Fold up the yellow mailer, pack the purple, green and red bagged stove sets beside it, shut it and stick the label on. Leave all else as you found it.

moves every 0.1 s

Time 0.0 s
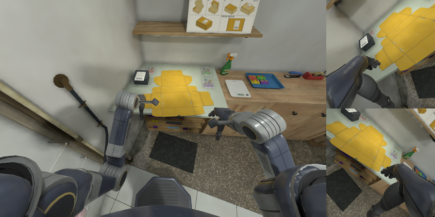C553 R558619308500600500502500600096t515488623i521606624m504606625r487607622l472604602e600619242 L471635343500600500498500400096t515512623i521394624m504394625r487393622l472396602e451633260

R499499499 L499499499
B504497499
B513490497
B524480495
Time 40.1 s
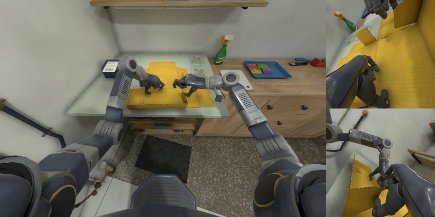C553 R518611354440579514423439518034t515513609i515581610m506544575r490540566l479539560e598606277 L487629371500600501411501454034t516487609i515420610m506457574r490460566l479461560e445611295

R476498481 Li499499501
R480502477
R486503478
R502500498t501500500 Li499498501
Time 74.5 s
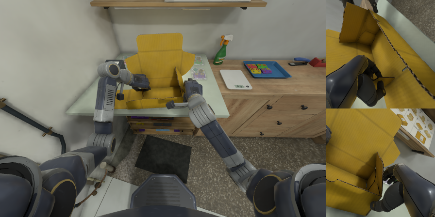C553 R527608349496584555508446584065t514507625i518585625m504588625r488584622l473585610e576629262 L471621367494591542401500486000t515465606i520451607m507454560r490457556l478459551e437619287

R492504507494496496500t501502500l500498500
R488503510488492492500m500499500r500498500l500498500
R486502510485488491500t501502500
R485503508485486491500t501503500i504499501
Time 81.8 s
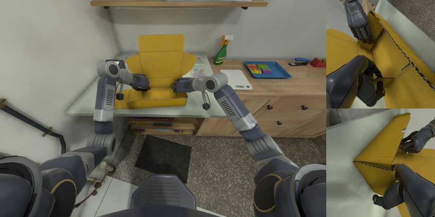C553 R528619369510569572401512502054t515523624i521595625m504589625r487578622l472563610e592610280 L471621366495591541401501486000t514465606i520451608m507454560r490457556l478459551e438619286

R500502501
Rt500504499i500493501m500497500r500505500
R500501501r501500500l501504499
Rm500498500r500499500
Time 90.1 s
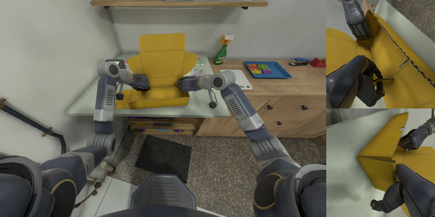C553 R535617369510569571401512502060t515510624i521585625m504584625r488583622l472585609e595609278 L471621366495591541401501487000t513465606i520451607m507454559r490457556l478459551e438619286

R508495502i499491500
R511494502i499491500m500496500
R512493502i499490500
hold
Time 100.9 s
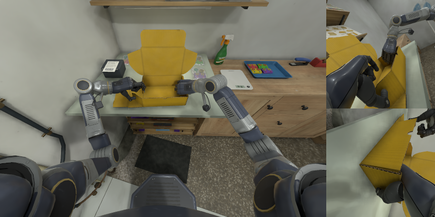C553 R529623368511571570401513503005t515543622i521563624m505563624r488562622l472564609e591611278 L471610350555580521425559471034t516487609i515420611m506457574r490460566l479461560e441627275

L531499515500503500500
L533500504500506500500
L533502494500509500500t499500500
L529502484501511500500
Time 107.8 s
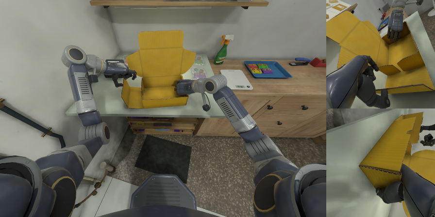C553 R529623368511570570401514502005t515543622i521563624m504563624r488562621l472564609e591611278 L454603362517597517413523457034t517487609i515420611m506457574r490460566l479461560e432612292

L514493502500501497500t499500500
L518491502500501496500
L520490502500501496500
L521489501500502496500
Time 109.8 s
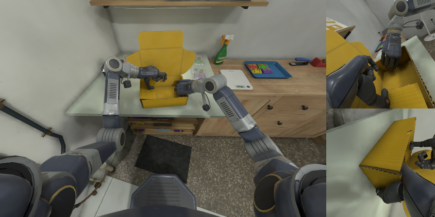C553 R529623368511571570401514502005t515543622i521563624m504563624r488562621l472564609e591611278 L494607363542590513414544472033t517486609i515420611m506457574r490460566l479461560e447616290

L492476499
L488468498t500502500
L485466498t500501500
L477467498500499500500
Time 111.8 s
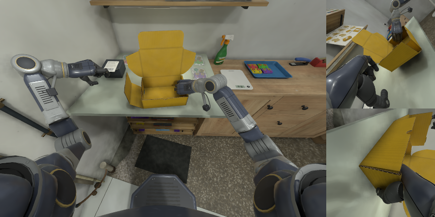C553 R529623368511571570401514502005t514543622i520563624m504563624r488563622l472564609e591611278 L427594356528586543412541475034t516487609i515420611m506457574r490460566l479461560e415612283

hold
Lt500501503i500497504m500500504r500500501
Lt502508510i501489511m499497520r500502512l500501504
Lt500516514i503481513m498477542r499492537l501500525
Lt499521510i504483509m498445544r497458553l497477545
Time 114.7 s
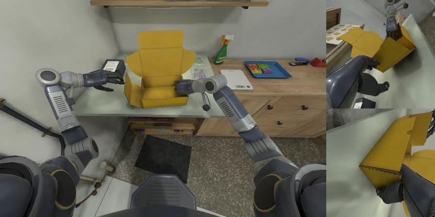C553 R529623368511571570401514502005t514543622i520563624m504563624r488563622l472564609e592611278 L436607357529585543413543475059t521468625i521394624m504394625r487393622l472396603e421619278

L531496504501501497500
L531493504501502496500
L531494504501503496500
L531495504501503496500
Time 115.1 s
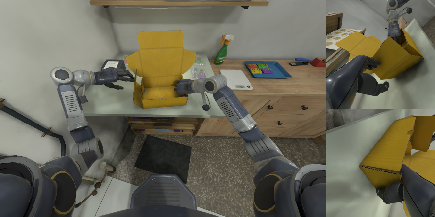C553 R529623368511571570401514502005t514543622i520563624m504563624r488563622l472564609e591611278 L449604359535583543415547479059t521468625i521394624m504394625r487393622l472396603e426621279

L530499503501502496500
L528504503501502495500
L527507504501502495500
L526509504501502495500
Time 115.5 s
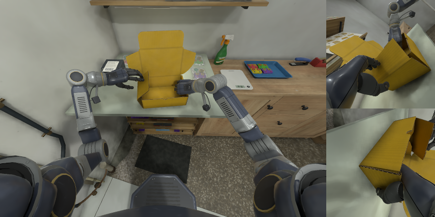C553 R529623368511571570401514502005t514543622i520563624m504563624r488563622l472564609e591611278 L462606361542580543417554482059t521468625i521394624m504394625r487393622l472396603e431623278

L525509503501502501500
L522509503500502512500
L518508502501501521500
L512508501503500524500
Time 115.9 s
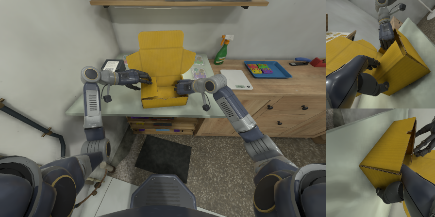C553 R529623368511571570401514502005t514543622i520563624m504563624r488563622l472564609e591611278 L470610363526586544408536485059t521468625i520394624m504394625r487393622l472396603e433622280

L508508500505499523500
L505510500507498522500
L504512500510498522500
L504515500513498521500
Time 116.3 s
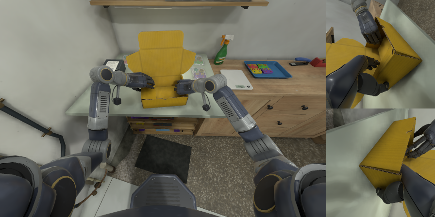C553 R529623368511571570401514502005t515543622i520563624m504563624r488563622l472564609e591611278 L471615363496584555401506484059t521468625i520393624m504394625r487393622l472396603e433622280

L502515499515499518500
L497514498515501516500
L495511499511501512500
L497506500506500506500
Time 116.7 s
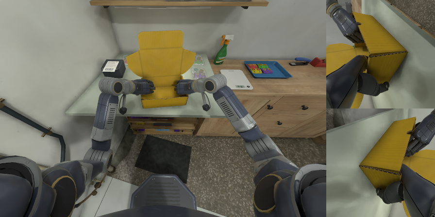C553 R529623368511571570401514502005t515543622i520563625m504563624r488563622l472564609e591611279 L469620364481570569402489484059t521468625i520393624m504394625r487393622l472396603e435627273

hold
hold
Lt494501499m500504500r500503500l500502501
L500500500t494499499m500506500r500505500l500503502
Lt495500500m500506501r500505500
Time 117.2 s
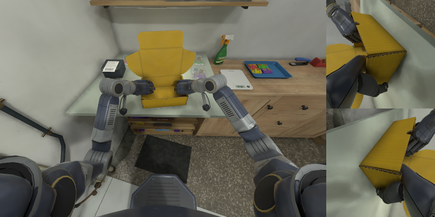C553 R529623368511571570401514502005t515543622i520563625m504563624r488563622l472564609e591611279 L469620364480569570402488484058t517468624i520392623m504398625r487396622l472398604e435628272

Lm500506500r500505500
L501499499500501500500m500505500r500505500l500503501
Lt500499500m500499500r500505500l500503502
Lm500498500r500505500l500501501
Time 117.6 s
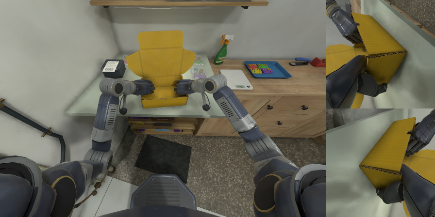C553 R529623368511571570401514502005t514543622i520563625m504563624r488563622l472564609e591611278 L470619364481569570402489485055t515468625i520393624m504402625r488403622l472402605e435627272

L500499500r500505500l500501501
Lr500505500l500502501
Lt500498499r500505500l500504502
L500500499t500498500r500505500l500504502
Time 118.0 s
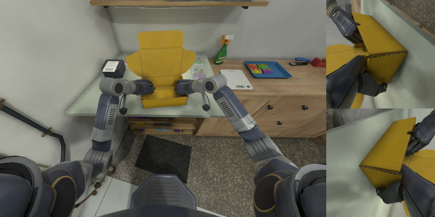C553 R529623368511571570401514502005t514543622i520563625m504563624r488563622l472564609e591611278 L470619364481569570402489485055t515467624i520393624m504400625r488409622l472404606e435627272

Lt500501500r500505500l501504502
Lt500501500r500505500l501504502
Lt500499500r500505500l500504501
Lt500501500r500505500l500504501
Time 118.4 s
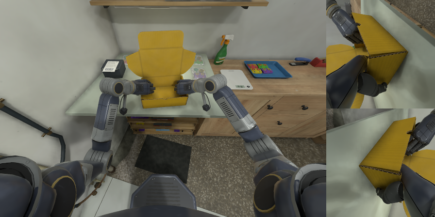C553 R529623368511571570401514502005t514543622i520563625m504563624r488563622l472564609e591611278 L470619364481569570402489485055t515466624i520393624m504400625r488415622l473411609e435627272

Lt500501500r500505500l500504500
Lt500499500r500499500l499501499
Lt500500499r500499500l499499499
Lt500499500l499497498
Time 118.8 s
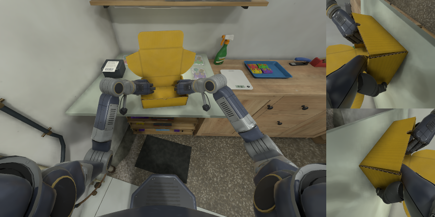C553 R529623368511571570401514502005t514543622i520563625m504563624r488563622l472564609e591611278 L470619364481569570402489485055t515466624i520393624m504400625r487416622l473418611e435627272

Lt500501500l499496498
Ll499496498
Ll499492498
hold
Rt503525487i500486495
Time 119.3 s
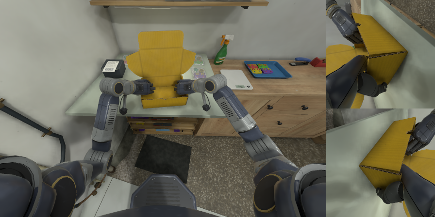C553 R529623368511571570401514502005t514543622i520563624m504563624r488563622l472564609e591611278 L470619364481569570402489485055t515467624i520393624m504400625r487416622l472411609e435627272

hold
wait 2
Lt500499499i501505502m500502501r500487500l500492497
Lt501498499m500503501
Lm500502500
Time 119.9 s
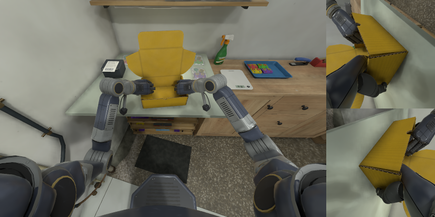C553 R529623368511571570401514502005t514543622i521563624m504563624r488563622l472564609e591611278 L470619364481569570402489485053t515466623i521395624m504402626r487406622l472404607e435627272

Lt500499499
Li500503501r500501500
Lr500501500
Lm500501500
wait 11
L501500500
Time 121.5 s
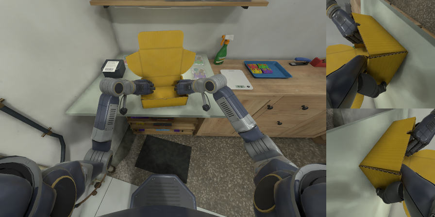C553 R529623368511571570401514502005t514543622i521563624m504563624r488563622l472564609e591611278 L470619364481569570402489485050t515465622i521396625m504403625r487404622l472403606e435627272

L502501500
L502501500
L503501500
Lt500499500i500502501
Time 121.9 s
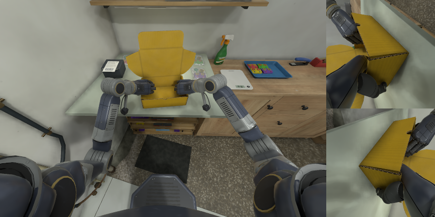C553 R529623368511571570401514502005t514543622i521563624m504563624r488563622l472564609e591611278 L471620364481569570402489485051t515466623i521397625m504403625r487404622l472403606e435627272

Lt501497500
Lt501495499i500502501m500501500
Lt501493498i500502501
Lt501492498i500503501m500501500
Lt501492497i500504501m500501500l500501500
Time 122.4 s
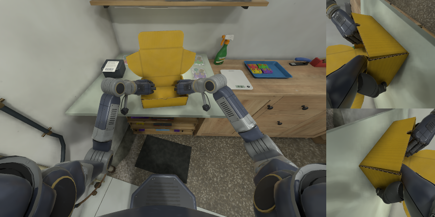C553 R529623368511571570401514502005t514543622i521562624m504563624r488562622l472564609e591611278 L471620364481569570402488485049t515465623i521398626m504404625r487404622l472403606e435627272

Lt501491497i500504501m500502500r500501500
Lt501490497i500505501l500499500
Lt501489496i500506501m500502500r500502500
Lt502488496i500506502m500502500r500502500l499498499
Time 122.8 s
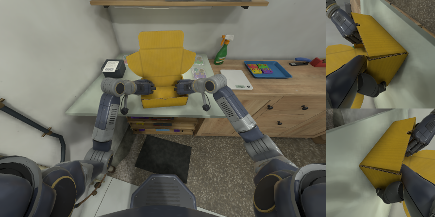C553 R529623368511571570401514502005t514543622i521562624m504563624r488562622l472564609e591611278 L471620364481569570402488485045t515463622i520401626m504406625r487405622l472404607e435627272

Lt502487495m500503500r500502500
Lt502486495i500506502l500498499
Lt502485495m500502500l501500500
Lt503485494i500506501r500499500l500501500
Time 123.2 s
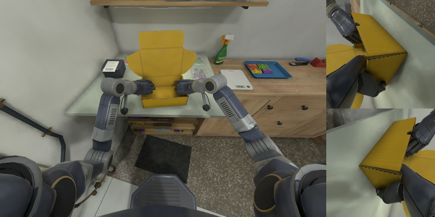C553 R529623368511571570401514502005t515543622i521562624m504563624r488562622l472564609e592611278 L471620364481569570402488484040t515461622i521404627m504409625r488407622l472403606e435627272

Lt503484494i500504501m500501500l500498499
Lt503483493i500503501m500502500r500501500l500501500
Lt504482492l500501501
Lt504482492i500504501m500502500r500503500
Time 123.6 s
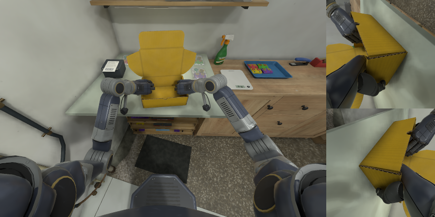C553 R530623368511571570401514502005t515543622i521562624m504563624r488562622l472564609e592611278 L470620364481569570402488484036t515459622i521406628m504411625r488407622l472404606e435627272

L504499498t504482492i500506501m500502500r500501500l500501501
L503500498t504481492i500507501m500502500r500499500
Lt504480491i500506501m500502500l500501501
Lt504479490i500504500m500502500r500503500
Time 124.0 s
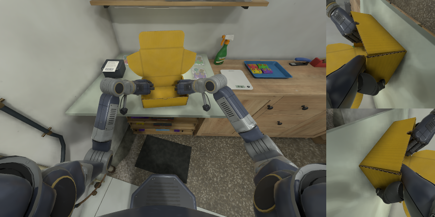C553 R530623368511571570401514502005t515543622i521562624m504563624r488562622l472564609e592611278 L470620364481569570402488484029t515457621i521412629m504413625r488407622l472405607e435627272

L504500498t504479490i500504500m500503500r500504500l500502501
Li499506499m500503499r500505500l500501501
Rt503527486i499487495m501494497 Lt504479489i499508499m500503499r500502500l500502501
Li500508499m500503499r500499500l500501500
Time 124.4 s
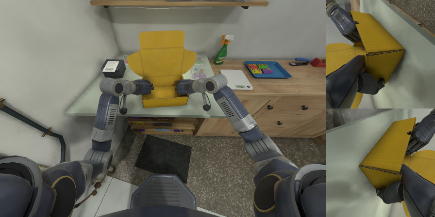C553 R530623368511571570401514502005t515543622i521562624m504562624r488562622l472564609e592611278 L469620364480569570402488484024t515454621i520413627m504417625r488412622l472408608e435627272

Lt504479490r500499500
Lm500502500r500502500l500501500
L505500497t504478489i500508500m500502500r500505500
Li500509500m500503500l500501501
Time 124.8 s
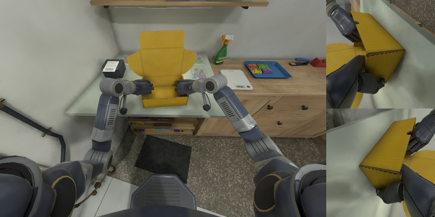C553 R530623368511571570401514502005t515543622i520562624m505562624r488562622l472564609e592611278 L469620364480569570402488484023t515453621i520413627m504417625r488414622l472410608e435627272

Lt504478489r500501500l500501501
Lr500497500l500502501
L505500498i500509499r500497500
L503500498t504477488r500501500
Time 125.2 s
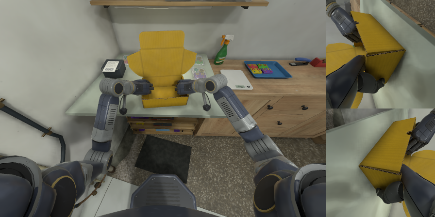C553 R530623368511571570401514502005t515542622i520562624m505562624r488562622l472564609e592611278 L469620364480569570402488484023t515453622i520413627m504418625r488413622l472411609e435627272

L501500498i500510499m500504499r500505500
L500500498t504477488m500505499
L500500498t504478489i500512500r500502500
L499500498t504479489m500506499r500497500
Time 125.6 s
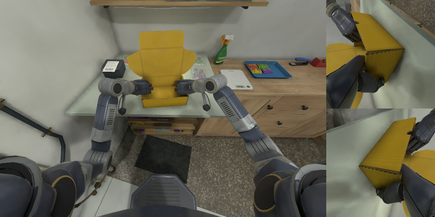C553 R530623368511571570401514502005t515543622i520562624m505562624r488562622l472564609e591611278 L468620364481569570402489485022t515451621i520412626m504417625r488418622l472412609e435628271

L499500498m500507499r500497500
L500500498t503480490i500513499r500499500
Lt503481490r500505500
hold
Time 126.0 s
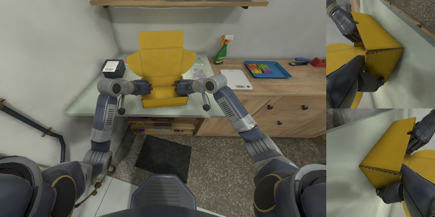C553 R529623368511571570401514502005t515543622i520562624m505563624r488562622l472564609e591611278 L468619364481569570402489485020t515450621i520413626m504417625r488417622l472412609e434628271

Lt503479490i501515499m500509499r500505499
Lr500498500
Lr500497500
Lt503478488m500509498r500498500
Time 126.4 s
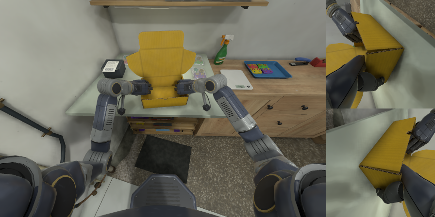C553 R529623368511571570401514502005t515543622i520562624m505563624r488562622l472564609e591611278 L468619363481569570402489485019t515450622i520413626m504418625r488418622l472412609e434628271

Lr500504500
Li500515499m501510498
hold
Lt503478489r500497500
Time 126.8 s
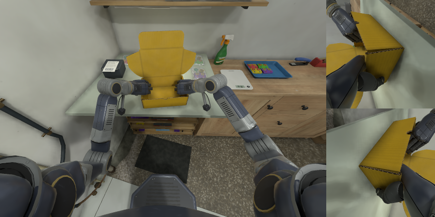C553 R529623368511571570401514502005t515543622i520562624m505563624r488562622l472564609e591611278 L468619363481569570402489485018t515449622i520414626m504418625r488422622l472412609e435628271

hold
hold
Lr500503500
hold
